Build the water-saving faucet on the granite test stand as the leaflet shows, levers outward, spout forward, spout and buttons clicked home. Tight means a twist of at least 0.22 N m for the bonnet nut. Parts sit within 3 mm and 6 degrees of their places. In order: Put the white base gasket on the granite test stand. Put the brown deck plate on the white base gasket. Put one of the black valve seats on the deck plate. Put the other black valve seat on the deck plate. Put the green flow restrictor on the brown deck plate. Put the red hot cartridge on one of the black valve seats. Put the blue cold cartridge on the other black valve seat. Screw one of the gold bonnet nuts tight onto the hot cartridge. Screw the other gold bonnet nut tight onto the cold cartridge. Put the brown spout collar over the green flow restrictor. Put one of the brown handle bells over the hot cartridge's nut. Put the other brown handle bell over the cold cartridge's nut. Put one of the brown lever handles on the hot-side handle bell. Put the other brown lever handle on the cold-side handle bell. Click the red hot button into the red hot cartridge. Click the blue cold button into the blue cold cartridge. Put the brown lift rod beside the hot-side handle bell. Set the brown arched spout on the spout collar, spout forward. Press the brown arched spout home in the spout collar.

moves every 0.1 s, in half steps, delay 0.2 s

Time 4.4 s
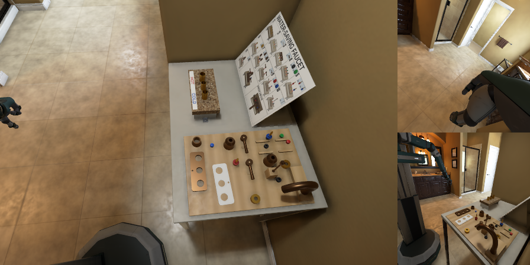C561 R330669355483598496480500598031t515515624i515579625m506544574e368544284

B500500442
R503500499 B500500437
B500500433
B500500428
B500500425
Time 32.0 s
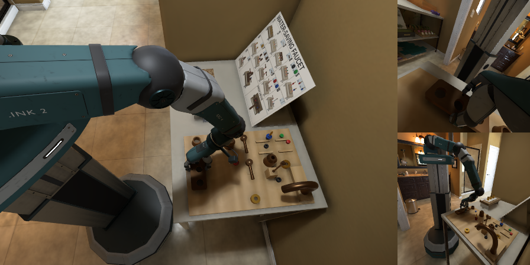C561 R504682309502597474400500494035t515512624i515580625m506544570e484560308

R490428539488512482500t501514499m500500497
R488446549486516477500
R487468557487520473500m500500497
R488482560488522471500
R488490560490524472500
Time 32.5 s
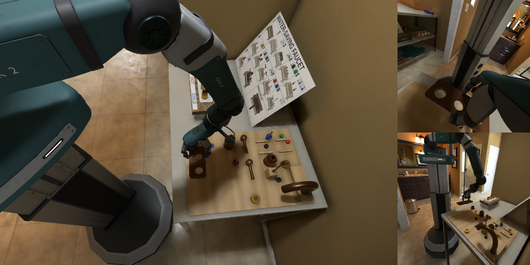C561 R503664316512594467401513500035t515512624i515580625m506544566e483537315

R489494558492524473500m500501498
R491494559496526472500
R491492559498528473500
R489492558500528474500
R491492557502528475500
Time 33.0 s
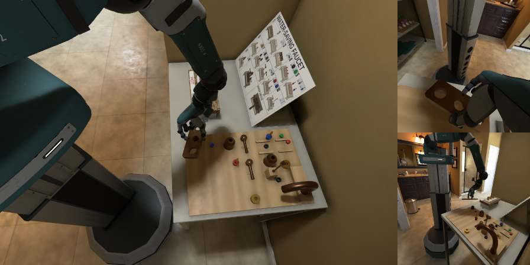C561 R500661332526585455409538519035t515512624i515580625m506545563e475531326

R491494557504530476500
R492494555505532478500
R492494555507532479500
R492492555508532480500
R492492555510534480500
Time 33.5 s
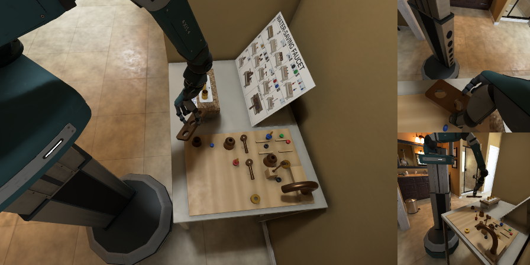C561 R497659348532579448428556541035t515512624i515580625m506545562e469527333

R492492555510534482500
R492492555511534485500
R492492555512534486500
R493492553514534486500
R493492553514534486500
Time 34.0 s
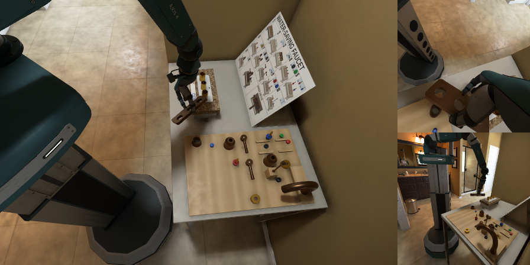C561 R495657362528578445454562564035t515512624i515580625m506545562e463525338

R493490553515534489500
R491490553517534490500
R492492551516534492500
R492492551518534492500
R492492551519534495500t502514498
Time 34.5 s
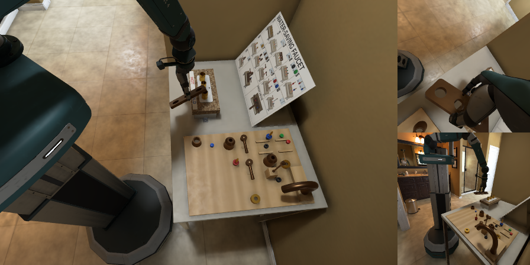C561 R493655377520583448484555582035t515512624i515580625m506545562e459523341

R492492551519534495500
R492492551519532497500
R491492548520532498500
R492492546522532498500
R491492548522534500500
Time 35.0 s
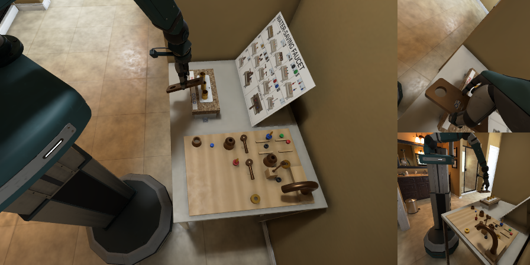C561 R490653391508591459515540590035t516513624i515580625m506545562e455523344

R491492548523532501500
R492492546523532503500
R493492547523532503500
R493492547524530506500
R492492546524530506500
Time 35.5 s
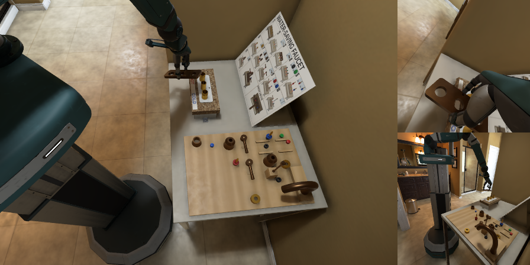C561 R488652403498597475539524589035t516512624i515580625m506545562e453523346

R492492546526530506500
R492494546526528506500
R492496544527528509500
R491498542524526510500
R493502538522524509500
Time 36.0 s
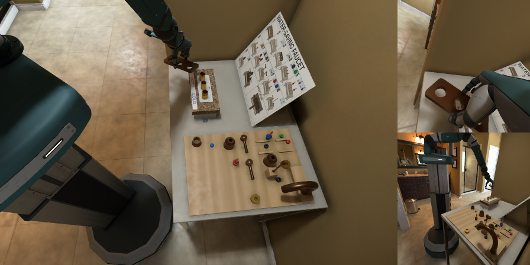C561 R486651416489599498561509579035t516512624i515580625m506545562e450525348

R494508530518518508500t499514499
R497514518513512505500
R498512510507506503500
hold
R498502499
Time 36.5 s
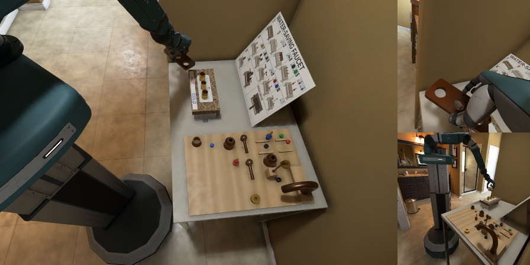C561 R484653426482597518575501566035t515512624i515580625m506545562e449531350

hold
hold
B498500497
B491500488
Rt502514498 B481500476
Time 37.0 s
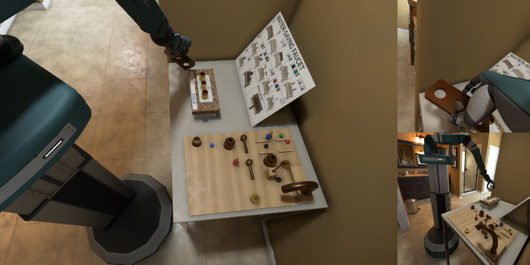C561 R484653426482597519575501566035t515512624i515580625m506545562e449532350

R500498500 B470501467
R497498501 B461501460
B454501451
R500498500 B448502442
B444502432
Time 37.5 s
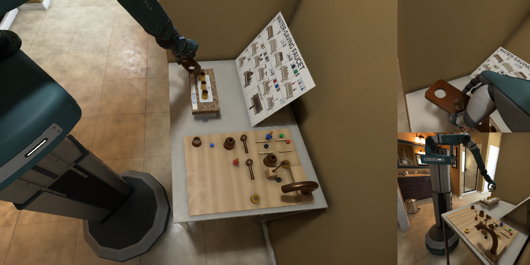C561 R492653421485597521582501557035t515512624i515580625m506545562e447532350

R501498498 B441502427
B440502426
R501500498 B440503424
R501500498500500500500 B444502426
B449502431
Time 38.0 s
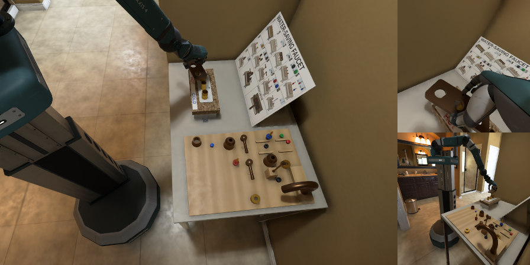C561 R502653413491597524594501534035t516512624i515580625m506545562e441531354

B455502439
B462501448
R500498500 B471500462
R499498502 B481500473
B491500484
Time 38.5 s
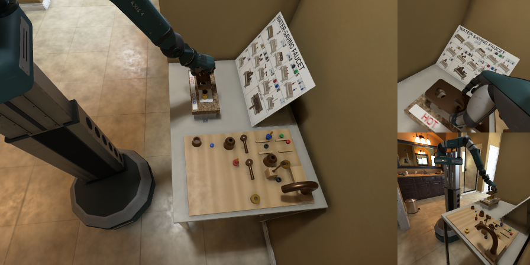C561 R509653401496597525599501511035t516512624i515580625m506545562e436531359

R500498500
hold
hold
hold
hold
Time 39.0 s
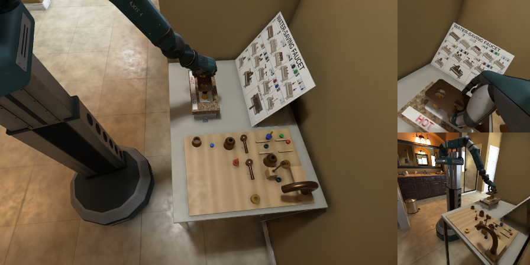C561 R510653399497597526600501507035t516512624i515580625m506545562e436532360

R503514497 B500500500
R506528496499498497500
R507534499
R507526499499498497500
R503514499
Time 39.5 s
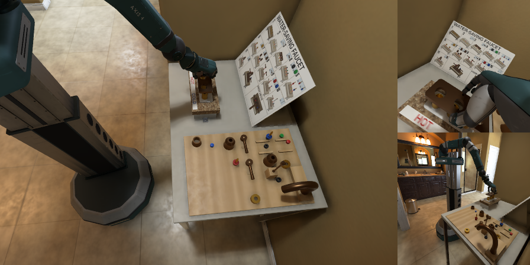C561 R511656399498597525600500507035t516512624i515580625m506545562e436535360

hold
hold
hold
hold
R500500500
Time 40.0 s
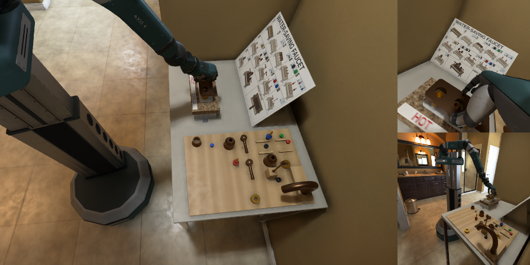C561 R512660399499597525600499508035t516512624i515580625m506545562e436539359

R498504499
R498508499
R500510500
R500510500
R500510500
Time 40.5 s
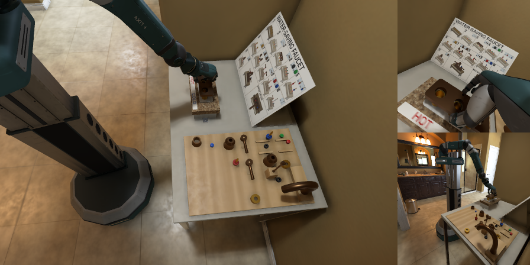C561 R512661399499597525600499508035t516512624i515580625m506545562e436540359

R498510499
R498510499
R500508500
R500508500
R500510500
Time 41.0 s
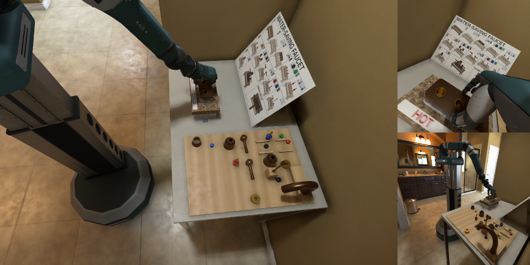C561 R512664399499597525600499508035t516512624i515580625m506545562e436543360

R498510499
R498510499
R500508500
R500510500
R500510500
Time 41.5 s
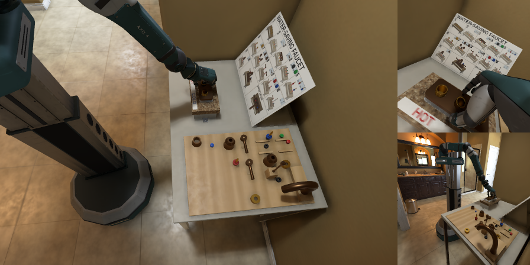C561 R512667399499597525600499508035t516512624i515580625m506545562e436546360

R498510499
R498508499
R500506500
hold
hold
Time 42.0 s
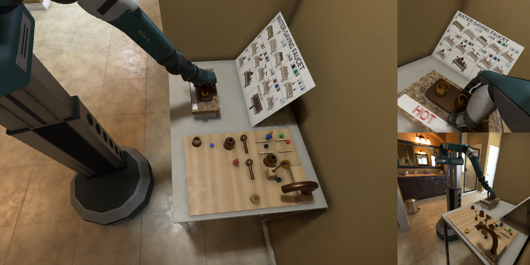C561 R512670399499597525600499508035t516512624i515580625m506545562e436549359

hold
R498500499t500507500i500493500
Rt499500500i500499500
Rt500498500i500502500
Rt500496500i500504500
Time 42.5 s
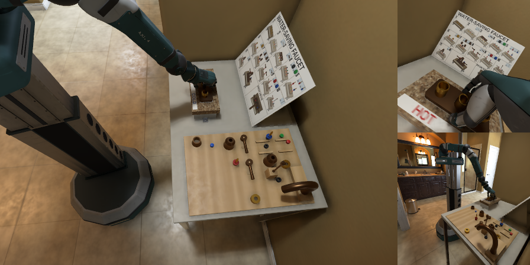C561 R512670399499597525600499508035t516512624i515580625m506545562e436549359

Rt500496500i500504500
hold
Rt500499500m500499505
Rm500498507
R500492500m500499508
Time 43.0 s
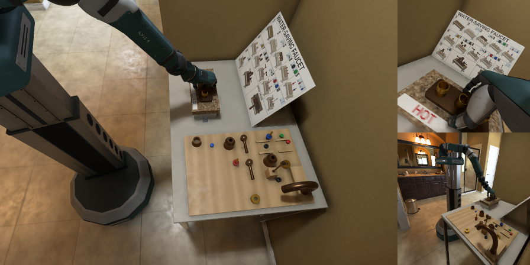C561 R512670399499597525600499508043t515507624i515585625m506545562e436549359

R500480500m500500506
R500472500m500500505
R500474500
R498482499
hold
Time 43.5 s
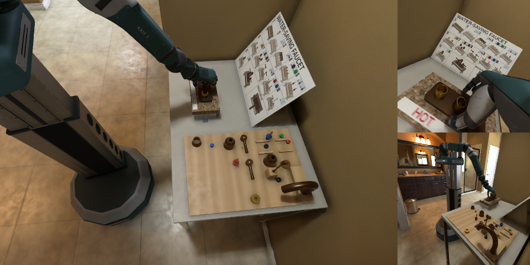C561 R512666399499597525600499508042t515507624i515585625m506543573e436546360

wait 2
Ri500502500
Rt500496501i500507501
Rt500489500i500513500
Rt500483499i501515499
Rt500485498i501513498
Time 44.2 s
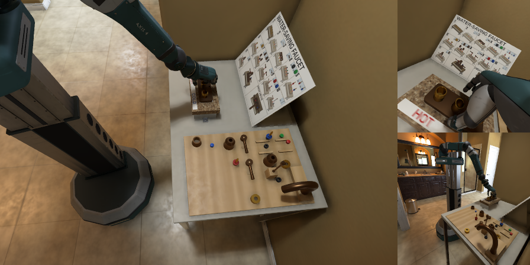C561 R512665399499597525600499508047t515505625i515590626m506543574e436543360

hold
hold
hold
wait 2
R495486481498502499500t500514501i499490501
R489474459498504499500t500517499i499487501
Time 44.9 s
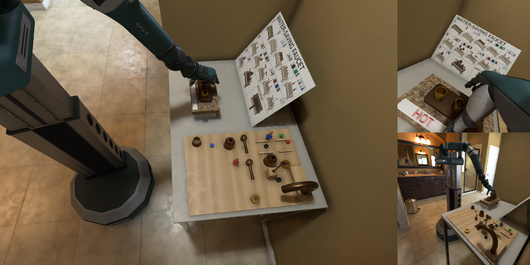C561 R512665399499597525600499508071t515488623i516604624m506543574e436543360

R482468430498506499500t500515497i500488500
R474474407496508500500t500510492i500489491
R470478394496510500500t501512484i501488484
R471482393496512500500t501510486i501489484
R471484393496512500500t500511490i501491490
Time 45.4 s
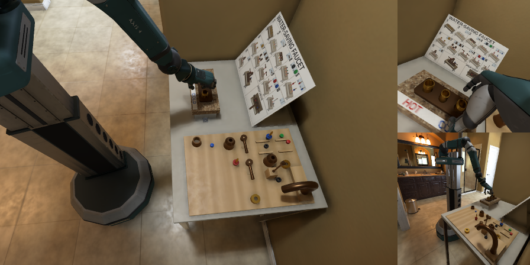C561 R508659385500597523600499504044t515507620i515588624m506543574e438533354

R471484393495512502500t500510497i501490497
R470484390495514502500t500506498i501495498
R470484390496514500500t500502500i500496500
R470484390496516500500i500498500
R472484391495516502500
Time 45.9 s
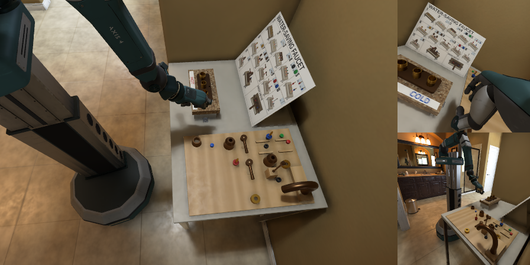C561 R500654355503598519600499491019t516523606i517571607m506543574e439520338

R472484391495516502500t500501499i500498499
R470486390495516502500t501508498i501491497m500500498
R471484388496518500500t501501500i500499500m500500501
R469484387495518502500t501500501i500502501
R471484388495518502500i499505502
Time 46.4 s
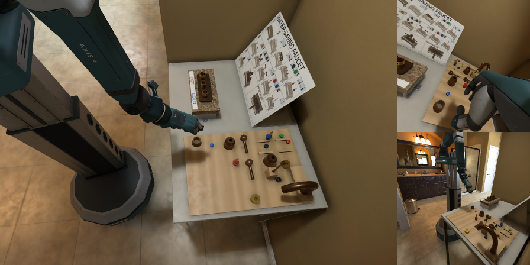C561 R493651331505599515598499479015t516525606i517567607m506543573e438515325

R471486388495518502500
R470484390495518502500
R468484389495518502500
R469484387495520502500
R471484388497520503500
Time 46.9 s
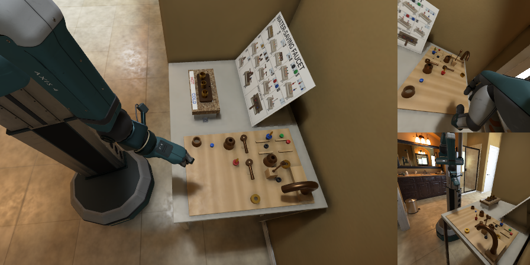C561 R486647303505599510593499463016t517525607i517569608m506543575e435510309

R469484387497520503500
R468484389495518502500
R469484387495518502500
R469484387497518503500
R468484389497518503500
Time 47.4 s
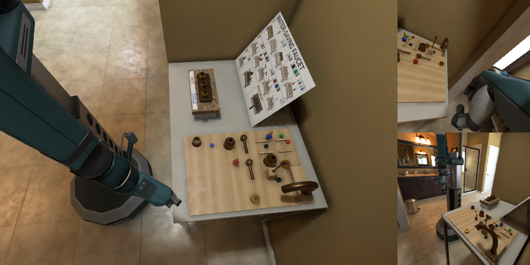C561 R479643275505600507585499448016t517525607i517569608m506543575e428506293

R468484389497516503500
R469484387497516503500
R469484387497516503500
R468484389497514503500
R468484394496512505500
